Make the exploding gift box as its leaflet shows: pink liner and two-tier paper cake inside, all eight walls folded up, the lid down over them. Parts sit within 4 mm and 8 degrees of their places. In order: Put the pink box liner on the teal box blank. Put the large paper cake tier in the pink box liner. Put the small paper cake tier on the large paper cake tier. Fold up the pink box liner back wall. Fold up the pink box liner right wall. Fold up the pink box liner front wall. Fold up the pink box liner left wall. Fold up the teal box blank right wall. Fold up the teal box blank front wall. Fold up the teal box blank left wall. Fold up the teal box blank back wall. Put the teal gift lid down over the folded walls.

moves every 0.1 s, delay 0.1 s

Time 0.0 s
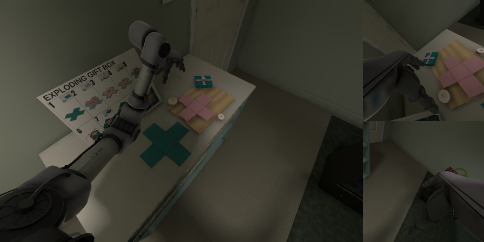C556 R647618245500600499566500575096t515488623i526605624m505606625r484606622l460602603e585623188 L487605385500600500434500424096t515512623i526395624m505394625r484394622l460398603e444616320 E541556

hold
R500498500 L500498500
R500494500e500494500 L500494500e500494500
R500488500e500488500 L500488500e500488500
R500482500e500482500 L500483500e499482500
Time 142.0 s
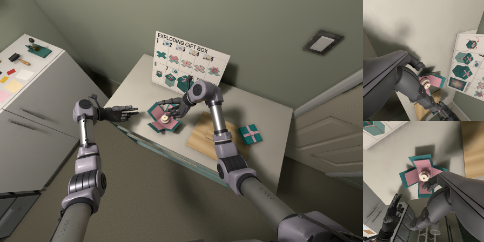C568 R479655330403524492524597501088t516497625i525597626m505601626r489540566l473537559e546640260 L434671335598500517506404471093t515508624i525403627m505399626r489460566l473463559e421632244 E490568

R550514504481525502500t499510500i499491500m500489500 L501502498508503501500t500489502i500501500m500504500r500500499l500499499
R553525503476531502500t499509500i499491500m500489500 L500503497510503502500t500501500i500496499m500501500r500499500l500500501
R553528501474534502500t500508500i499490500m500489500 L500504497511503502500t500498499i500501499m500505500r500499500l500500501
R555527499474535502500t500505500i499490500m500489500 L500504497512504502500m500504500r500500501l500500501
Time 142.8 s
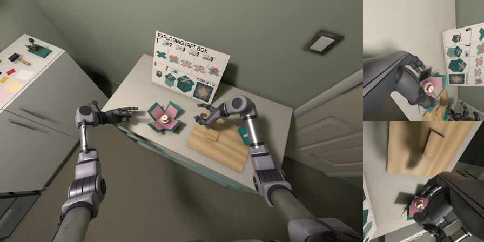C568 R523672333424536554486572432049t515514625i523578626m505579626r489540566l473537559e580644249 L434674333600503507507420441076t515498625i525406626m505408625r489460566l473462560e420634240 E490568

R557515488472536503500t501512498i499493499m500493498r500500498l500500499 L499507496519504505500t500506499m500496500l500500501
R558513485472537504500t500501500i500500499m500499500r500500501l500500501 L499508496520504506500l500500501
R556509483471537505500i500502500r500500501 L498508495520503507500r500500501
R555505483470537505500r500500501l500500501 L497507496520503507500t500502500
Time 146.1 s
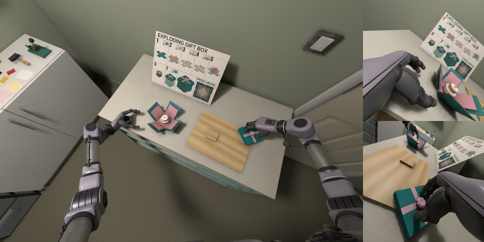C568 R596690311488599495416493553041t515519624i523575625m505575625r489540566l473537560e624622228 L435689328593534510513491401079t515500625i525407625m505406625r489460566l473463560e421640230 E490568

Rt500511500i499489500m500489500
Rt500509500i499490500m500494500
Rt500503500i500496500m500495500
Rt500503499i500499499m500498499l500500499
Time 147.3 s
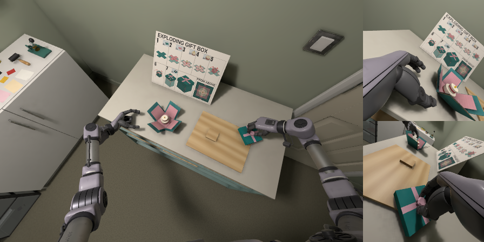C568 R596690311488599496416492553017t515531624i522564625m505562625r489540561l473537555e624622228 L435689328593534510513491401079t515500625i525407625m505406625r489460566l473463560e421640230 E490568

R501489501r500501497l500501498
R502477501
R502464501
R499456500500499501500r500501498l500501498
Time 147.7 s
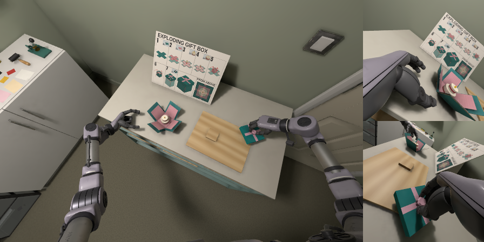C568 R597683311488599496416492553017t515531624i522564625m505561625r488541558l473538553e627619228 L435689328593534510513491401079t515500625i525407625m505406625r489460566l473463560e421640230 E490568

R489454502500497502500
R476459505501495503500
R459473510502493505500
R447488513502492506500
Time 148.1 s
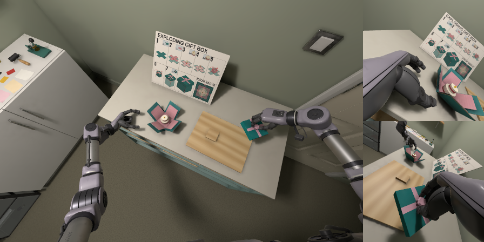C568 R590666313486599496413490549017t515531624i522564625m505561625r488542556l472539551e634607229 L435689328593534510513491401079t515500625i525407625m505406625r489460566l473463560e421640230 E490568

R438498514503491506500
R437501515503490506500
R439501515503490506500
R439501516503490506500
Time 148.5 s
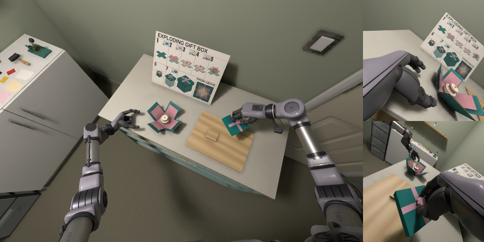C568 R564665318478598498409480536017t515531624i522564625m505561625r488542556l472539551e619625236 L435689328593534510513491401079t515500625i525407625m505406625r489460566l473463560e421640230 E490568

R439501515503491506500
R438501515503491506500
R437501516503491506500
R438501516503490506500
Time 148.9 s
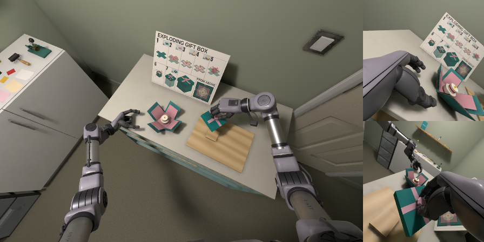C568 R538665324470595498407471523017t515531624i522564625m505561625r488542556l472539551e597638247 L435689328593534510513491401079t515500625i525407625m505406625r489460566l473463560e421640230 E490568

R439501516503490506500
R439501516503491507500
R443501514503492506500
R446501513503492505500
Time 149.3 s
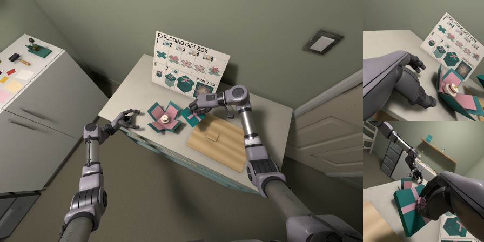C568 R513665331462592497408462508017t515531624i522564625m505561625r488542556l472539551e574641257 L435689328593534510513491401079t515500625i525407625m505406625r489460566l473463560e421640230 E490568

R458500511502494504500
R471500508502496503500
R486500504
hold
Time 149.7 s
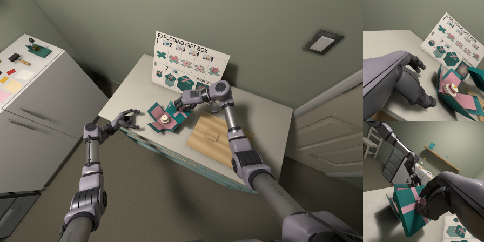C568 R496666334458591496409458500017t515531624i522564625m505561625r488542556l472539551e559638264 L435689328593534510513491401079t515500625i525407625m505406625r489460566l473463560e421640230 E490568

R500500500
hold
R500501500 L501500500
R501506502499499501500t503515495i499491497m500493497r500501500l500501500 L507500501
R503512504498498501500 L514500502499500500500
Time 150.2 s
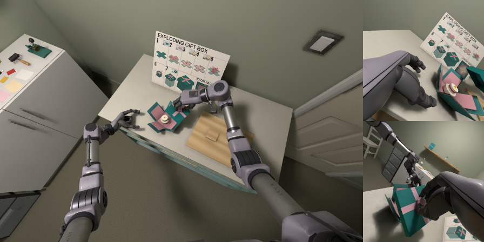C568 R496666334458591496409458500017t515531624i522564625m505561625r488542556l472539551e558638264 L435689328593534510513491401079t515500625i525407625m505406625r489460566l473463560e421640230 E490568

R503516504 L519500502
R501517502499499500500 L520500502
R499516500 L519500501
R499512500 L517499503
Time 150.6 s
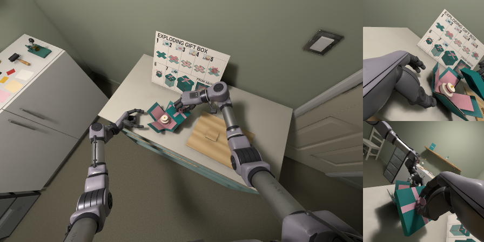C568 R497672335457590493410457499017t516530624i522564625m505561625r488543556l472540551e558636267 L442689329593534509513490401079t515500625i525407625m505406625r489460566l473463560e426642229 E490568

R495505496 L516499507
R491498491 L514500511
R488495487t501515496m500494498 L512499513
R490495487 L510499512
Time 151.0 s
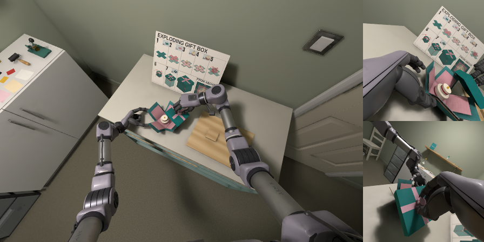C568 R494674334457590493410457498017t516530624i522564625m505561625r488543556l472540551e557637266 L449688332594534509513490401079t515500625i525407625m505406625r489460566l473463560e430643231 E490568

R490495487 L509500511
R491495488 L509500509
R490495492 L511499505
R489496496 L513499500
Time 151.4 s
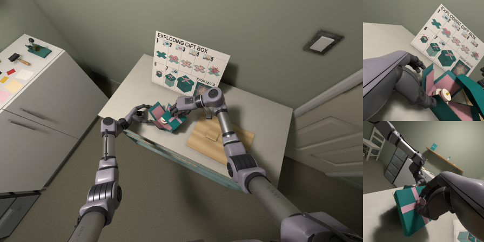C568 R490672328457590493410457499017t516530624i522564625m505561625r488543556l472540551e555641260 L453688337594534509513491401079t515500625i525407625m505406625r489460566l473463560e433641236 E490568

R487496500 L514498497
R487496504 L513496496
R487497507 L511496495
R487498508 L511497494
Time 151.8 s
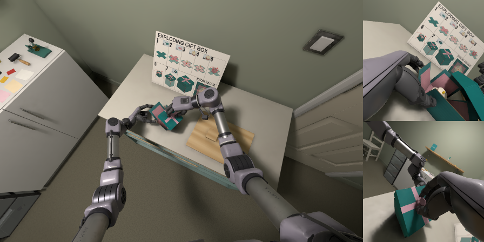C568 R486671328457590493410457499017t516530624i522564625m505561625r488543556l472540551e552640261 L458687336593534509513490401079t515500625i525406625m505406625r489460566l473463560e437643233 E490568

R488498508 L511498493
R490500507 L511498493
R490500507 L510499494
R492500505 L509500495
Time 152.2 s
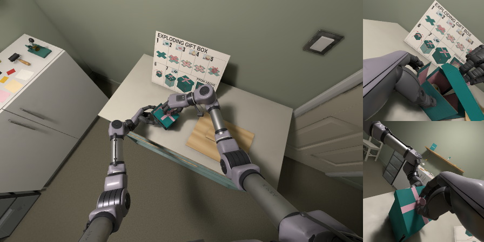C568 R481670331457590493410457498017t516530624i522564625m505561625r488543556l472540551e548637264 L462686333593535509513490401079t515500625i525406625m505406625r489460566l473463560e440645229 E490568

R493499504 L507500496
R496500504 L505500497
Rt500515495 L502501498t500500499
R499500501
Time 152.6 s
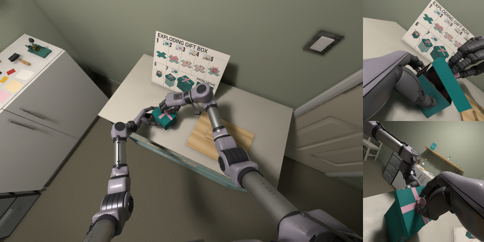C568 R478670333457590493410457498017t516530624i522564625m505561625r488543556l472540551e546636266 L465686332593534509513490401079t515500625i525406625m505406625r489460566l473463560e443647227 E490568

Li500501500
hold
hold
R496502500500502495500 L501500500t500500501
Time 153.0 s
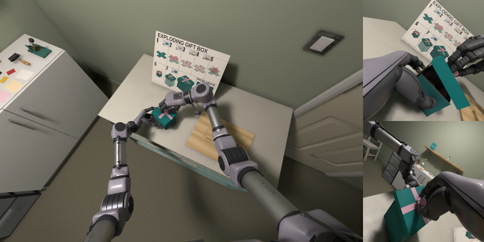C568 R478670333457590493410457498017t515530624i522564625m505561625r488543556l472540551e546635267 L465686331593534509513490401079t515500624i525406625m505406625r489460566l473463560e443647227 E490568

R492505500500504489500 L502500500t500501501i500499500m500498500
R490506500500503486500 Lt500502501i500498500
R492506499501501487500 L500500500
R495505500501500488500 L498500500i500498500
